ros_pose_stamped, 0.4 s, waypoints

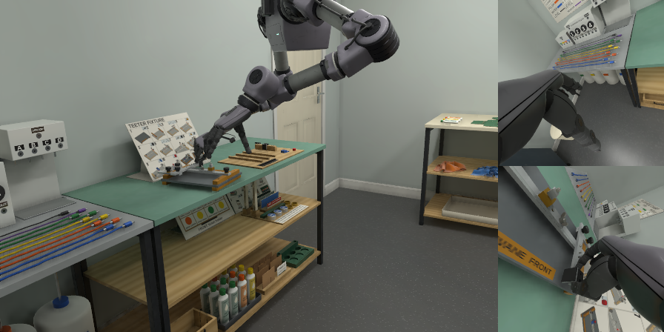R 381 -378 76, 39 -29 -87, 74 66 11, 13, tips 15 27 124, 22 65 125, 5 45 63, -12 43 56, -28 40 51. L 320 390 278, 0 0 -100, -100 0 0, 96, tips 15 12 123, 26 -105 124, 5 -106 125, -16 -106 122, -40 -102 103. Base. Camera 446 1540 541, -15 -95 -26, -98 17 -4
right_pose: {position: {x: 0.3806, y: -0.3782, z: 0.0759}, orientation: {x: 0.407, y: 0.878, z: -0.052, w: 0.247}}
right_gripper: {position: 0.0128}
right_thumb: {thumb_x: 0.0149, thumb_y: 0.0271, thumb_z: 0.1240}
right_index: {index_x: 0.0221, index_y: 0.0652, index_z: 0.1253}
right_middle: {middle_x: 0.0050, middle_y: 0.0446, middle_z: 0.0630}
right_ring: {ring_x: -0.0117, ring_y: 0.0425, ring_z: 0.0556}
right_little: {little_x: -0.0277, little_y: 0.0398, little_z: 0.0510}
left_pose: {position: {x: 0.3203, y: 0.3897, z: 0.2782}, orientation: {x: 0.707, y: -0.707, z: 0.000, w: 0.000}}
left_gripper: {position: 0.0960}
left_thumb: {thumb_x: 0.0150, thumb_y: 0.0120, thumb_z: 0.1231}
left_index: {index_x: 0.0259, index_y: -0.1054, index_z: 0.1244}
left_middle: {middle_x: 0.0050, middle_y: -0.1062, middle_z: 0.1253}
left_ring: {ring_x: -0.0161, ring_y: -0.1063, ring_z: 0.1217}
left_little: {little_x: -0.0397, little_y: -0.1020, little_z: 0.1032}
base: {forward: 0.0000, left: 0.0000, turn_left: 0.000}

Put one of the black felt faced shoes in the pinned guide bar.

right_pose: {position: {x: 0.3809, y: -0.3788, z: 0.0747}, orientation: {x: 0.407, y: 0.878, z: -0.053, w: 0.247}}
right_gripper: {position: 0.0157}
right_thumb: {thumb_x: 0.0149, thumb_y: 0.0253, thumb_z: 0.1243}
right_index: {index_x: 0.0221, index_y: 0.0673, index_z: 0.1254}
right_ring: {ring_x: -0.0116, ring_y: 0.0426, ring_z: 0.0556}
right_little: {little_x: -0.0275, little_y: 0.0399, little_z: 0.0510}
left_pose: {position: {x: 0.3206, y: 0.3897, z: 0.2782}, orientation: {x: 0.707, y: -0.707, z: 0.000, w: 0.000}}
base: {forward: -0.0002, left: -0.0003, turn_left: 0.000}
